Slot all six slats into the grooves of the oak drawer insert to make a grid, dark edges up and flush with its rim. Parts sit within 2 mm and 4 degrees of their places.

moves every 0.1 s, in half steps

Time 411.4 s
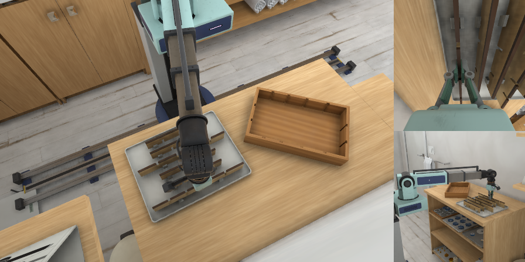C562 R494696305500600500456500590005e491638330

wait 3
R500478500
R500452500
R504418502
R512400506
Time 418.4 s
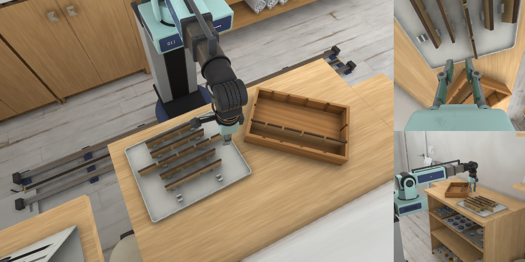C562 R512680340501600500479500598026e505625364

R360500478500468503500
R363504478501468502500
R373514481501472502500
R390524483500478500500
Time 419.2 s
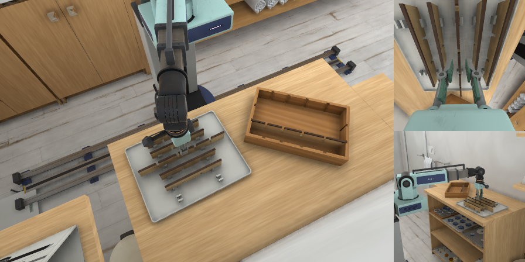C562 R479685335500600500455500590026e478629360

hold
hold
R500524500
R500548500
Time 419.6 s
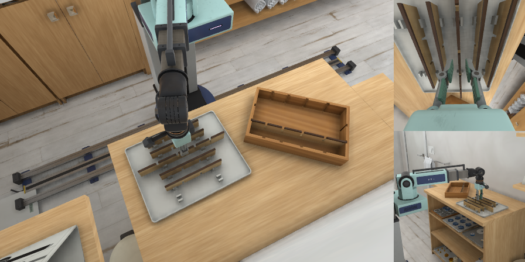C562 R479687335500600500456500590026e478630360

R500560500
R500552500
R500532500
hold
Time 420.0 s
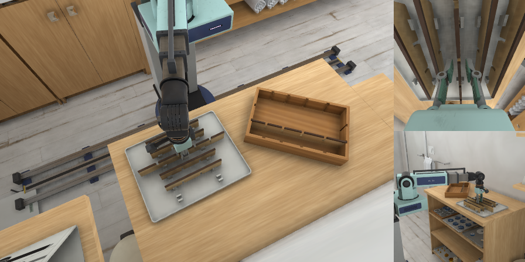C562 R479696335500600500456500590026e478638360

hold
R500500500500500500474
hold
hold
hold
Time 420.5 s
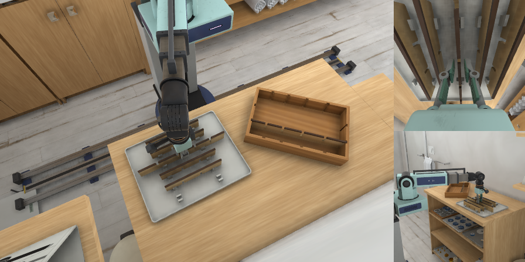C562 R479696335500600500456500590010e478638360

hold
hold
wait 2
R500474500
R501446502
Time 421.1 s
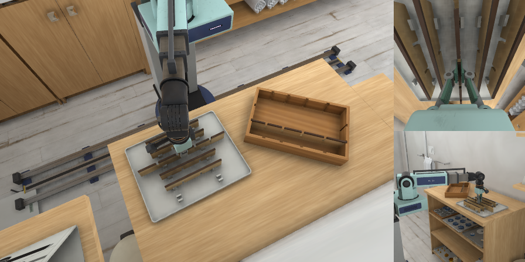C562 R479695335500600500456500590005e478638360

R507410502
R520394507500496500500
R552406516500478500500
R585432526502458499500
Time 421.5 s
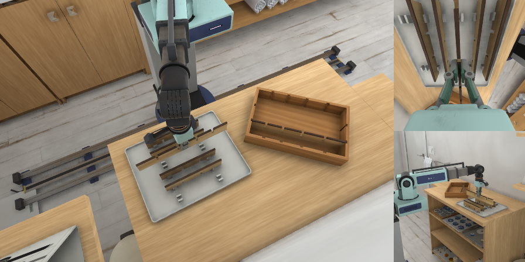C562 R482679336500600499453500588005e481624361

R608464533502440499500
R614484534502430499500
R612494535502426499500
R611498534502424499500
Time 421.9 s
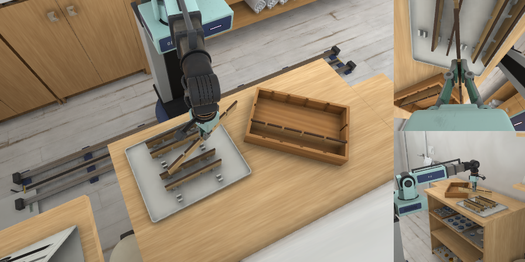C562 R499674341500600500427500568005e496620366

R611500534502424499500
R611500534502424499500
R611500534502424499500
R611500534502424499500
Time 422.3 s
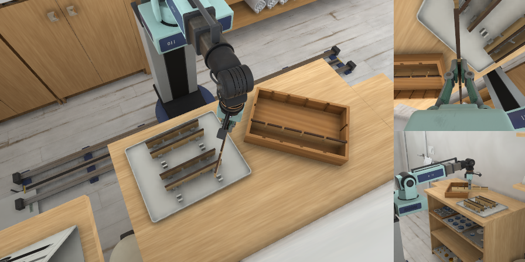C562 R520674348500600501403499523005e512620370

R611500534502424499500
R611500534502424499500
R611500534502424499500
R611500534503424500500
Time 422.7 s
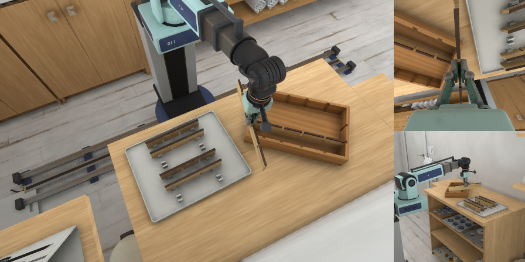C562 R539674354499600501402499478005e528620375

R610500532503424500500
R610500532503424500500
R608500533502424499500
R609500535502424499500
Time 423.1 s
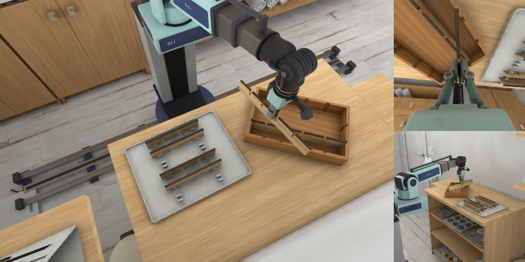C562 R558675360497600502422499437005e545620379

R611500534502424499500
R611502534503426500500
R607510532501434502500
R597518529500446500500
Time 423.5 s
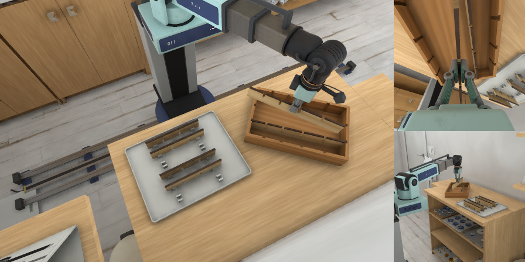C562 R577675366496600502457500410005e562621383

R566522520500466500500
R534522512
hold
hold
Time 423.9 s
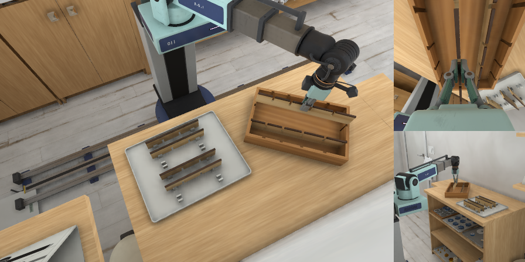C562 R585679368496600501471500404005e570624385

R500502500
hold
hold
hold
R500514500
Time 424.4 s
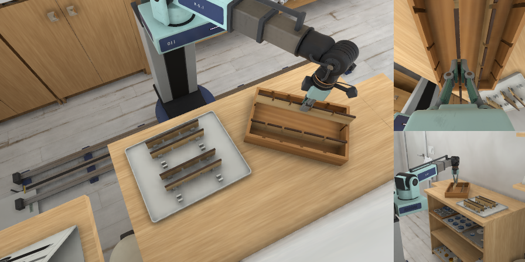C562 R585679368496600501470500404005e570624385

R500526500
R503528498
R505522496
R503518498500500497500
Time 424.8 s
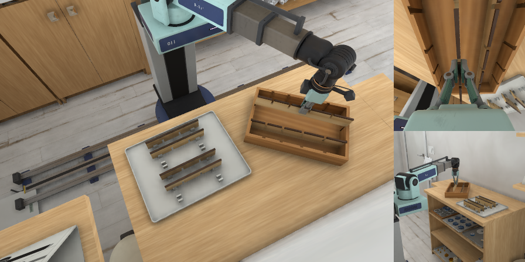C562 R586683368496600501470500404005e570628385

R500520500499500496500
R498528501498500494500
R498536501498500494500
R498542501
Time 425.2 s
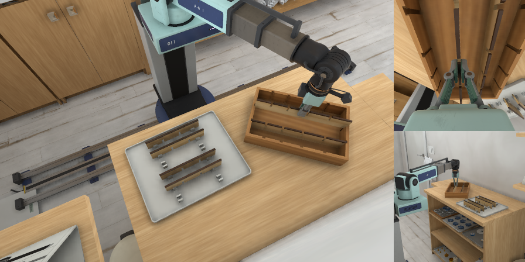C562 R586688368499600500470500404005e568631385

R498544501
R498538501
R498530501
R500518500
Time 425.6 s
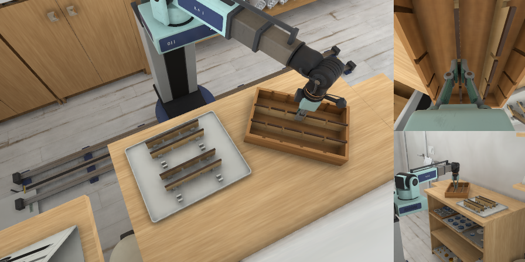C562 R585695368500600500471500404005e568637386

hold
R500504500
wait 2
R500504500500500500520
hold
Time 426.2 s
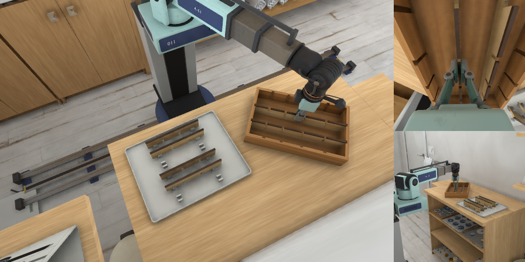C562 R585695368500600500471500404005e568638386

hold
hold
hold
hold
R500486500
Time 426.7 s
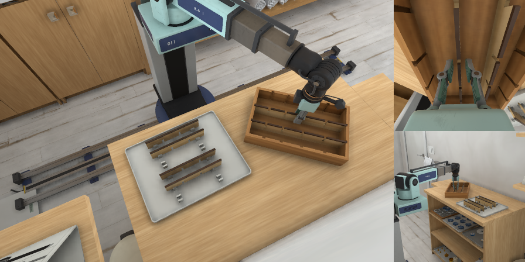C562 R585696368500600500471500404026e568638386

R500460500
R487434492500498500500
R461418479500496500500
R432428464500490500500
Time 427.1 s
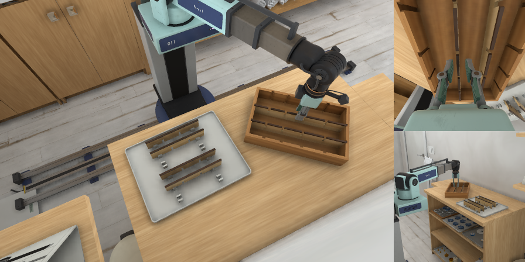C562 R583687367500600500471500404026e566630385

R406452449500484500500
R390478441500476500500
R382494437500474500500
R379498436498472501500
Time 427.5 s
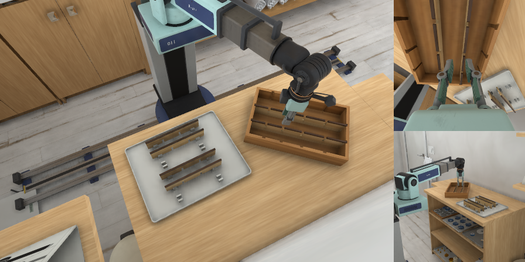C562 R569680359500600500481500402026e551625377

R379500436498472501500
R379500436500470503500
R380500435501470502500
R380500435500470500500
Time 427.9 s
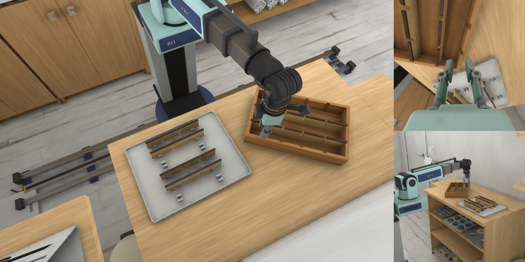C562 R545680346500600500500500400026e533625368

R380500435498472501500
R379500436498472501500
R379500436498472501500
R380500435500472500500
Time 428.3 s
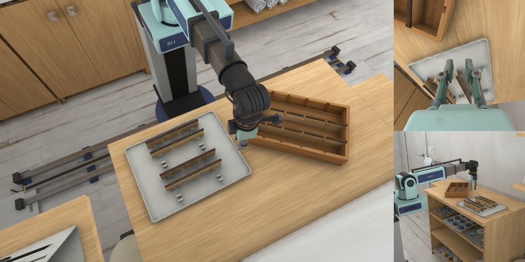C562 R525680335500600500517500402026e516625358

R380500435498470501500
R380500435500470503500
R379502436500470503500
R386508439500474500500
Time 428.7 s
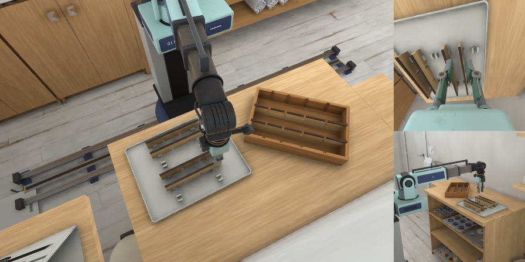C562 R504680323500600500534500406026e499625348

R394518443500478500500
R419526456498484501500
R453528475
R483522490
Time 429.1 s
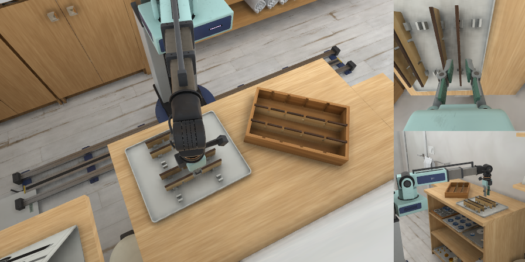C562 R489684315500600500544500410026e487628340

hold
R500504500
hold
hold
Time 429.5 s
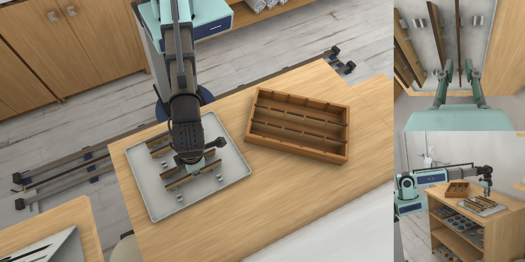C562 R489685315500600500545500410026e487629340

R500526500
R500550500
R500560500
R500552500
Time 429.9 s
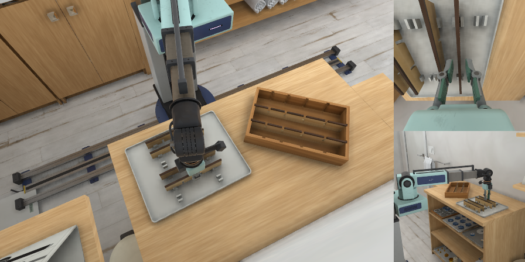C562 R489693315500600500545500410026e487635340

R500532500
hold
hold
R500500500500500500474
hold
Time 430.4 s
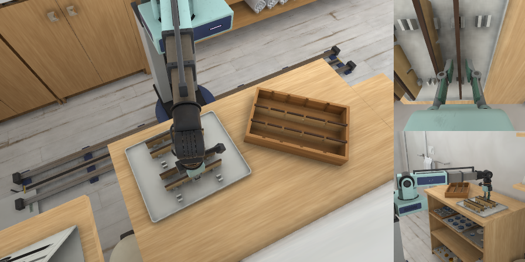C562 R489696315500600500545500410026e487638340

hold
hold
hold
hold
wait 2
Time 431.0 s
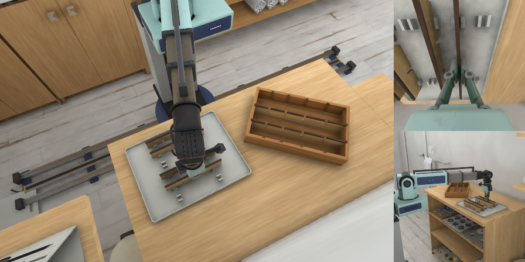C562 R489696315500600500545500410005e487638340

R500478500
R500452500
R502418503
R510400507
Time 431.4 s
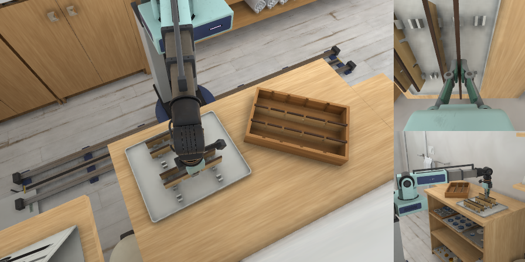C562 R489687315500600500545500410005e487633340

R537406522500494500500
R567426539500486500500
R592456555501478502500
R606478563500472503500
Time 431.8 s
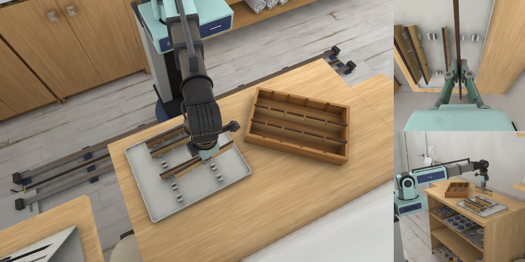C562 R501675322499600499552500415005e495621345

R609492568500468503500
R611498567498466501500
R612500568498466501500
R611500567498466501500
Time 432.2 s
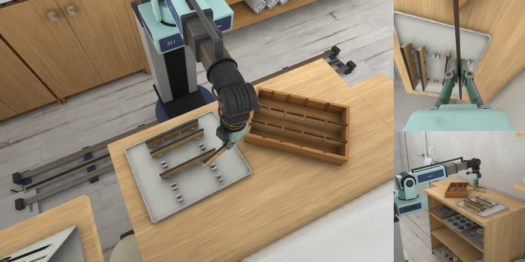C562 R520675334497600498568500427005e511620357

R612500568498468501500
R611500567500468500500
R611500567500468500500
R612500565500466500500
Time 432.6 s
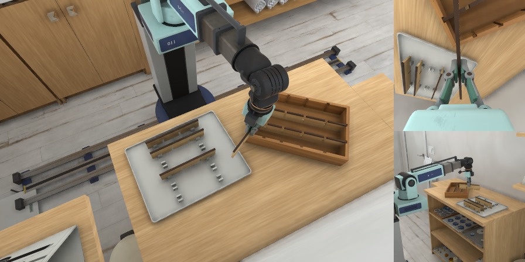C562 R539675345497600497581501441005e527620368

R612500565498466501500
R612500565497466500500
R611502567497468500500
R609504568497468500500
